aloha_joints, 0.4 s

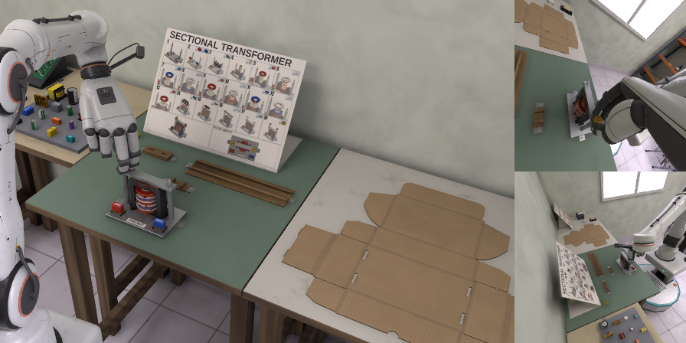R joints -13 14 94 -67 130 102, 496 9 130, 1 -1 -100, -70 -72 0, 14, tips 20 48 176, 34 83 177, 8 85 177, -15 61 79, -32 60 72. Torso joints 357. Base. Camera -438 -604 899, 77 24 -58, 33 -94 5
[-0.231, 0.241, 1.645, -1.165, 2.266, 1.774, 0.10, 0.020, 0.048, 0.176, 0.034, 0.083, 0.177, 0.008, 0.085, 0.177, -0.015, 0.061, 0.079, -0.032, 0.060, 0.072, 0.357, 0.000, 0.000, 0.000]

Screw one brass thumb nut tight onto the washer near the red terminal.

[-0.035, 0.368, 1.473, -0.961, 2.543, 2.210, 0.00, 0.023, 0.067, 0.171, 0.032, 0.076, 0.175, 0.008, 0.079, 0.175, -0.015, 0.061, 0.079, -0.031, 0.060, 0.072, 0.357, 0.000, 0.000, 0.000]
